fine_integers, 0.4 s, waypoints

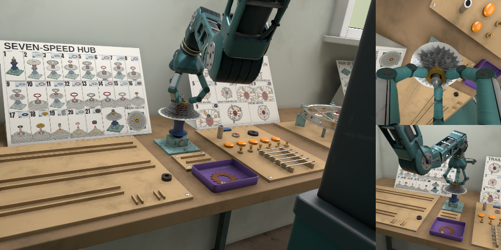R 559 -166 135, 0 0 -100, -100 3 0, 38, tips 0 -32 136, 22 12 136, -21 12 137. Base. Camera -198 317 367, 79 -53 -32, -52 -84 11
55867,-16583,13461,21907,-22508,-29,3760,0,-3173,13645,2163,1249,13596,-2130,1230,13662,0,0,0

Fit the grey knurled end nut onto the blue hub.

55207,-15619,18385,21869,-22564,-7,3781,0,-2817,13640,2196,1274,13591,-2334,1274,13638,-5,2,4
